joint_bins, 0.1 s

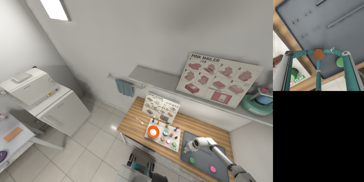R joints 81 73 -112 96 -97 60 1, 421 -406 18, 0 0 -100, -91 -42 0, 39, tips 0 -25 199, 23 13 199, -22 13 199. Torso joints 441. Base. Camera 53 17 1165, 62 25 -74, 36 -93 -1

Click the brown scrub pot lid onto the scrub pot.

133 130 131 135 127 134 125 35 128 128 128 128 128 128 128 128 128 128 128 128 128
